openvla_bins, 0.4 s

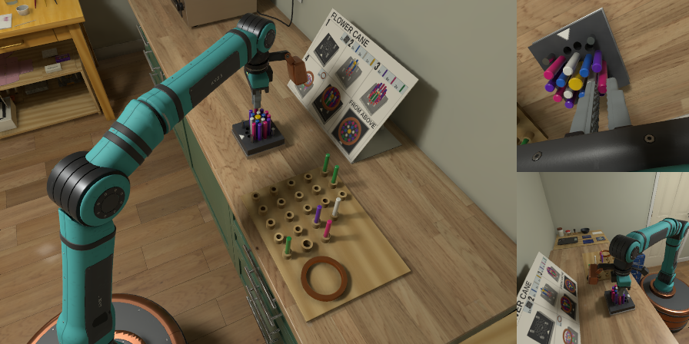R -6 -210 1126, 0 64 77, -24 -75 62, 11. Camera 861, 0 -64 -77

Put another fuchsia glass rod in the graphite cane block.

129 134 135 128 128 128 0
